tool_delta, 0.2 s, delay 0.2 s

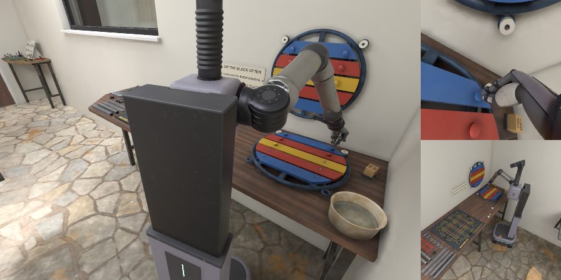R 585 515 829, 0 100 0, 93 0 36, 0, tips 12 34 105, 19 40 105, 5 41 105, -8 34 52. Base. Camera 594, 0 51 86, 100 0 0

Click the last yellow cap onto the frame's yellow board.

R500501482500500500501t500505498i500501500m500499499r500500500 B500500500
